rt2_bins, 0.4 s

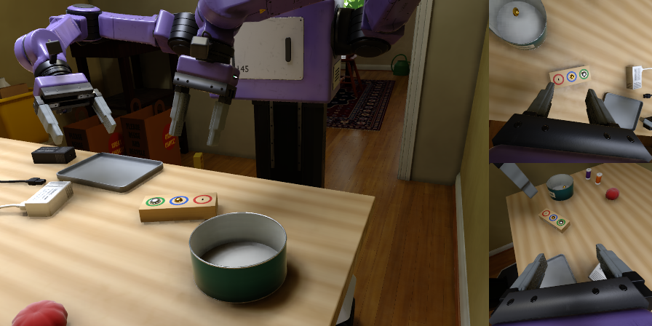R 527 -235 913, 32 67 -66, 92 -38 6, 94. L 525 4 921, 33 -17 -93, 1 -98 18, 61. Camera 1074 319 1126, -85 -35 -39, -36 93 -5

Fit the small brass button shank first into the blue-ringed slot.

1 128 128 128 128 128 128 0 128 128 128 128 128 128 91
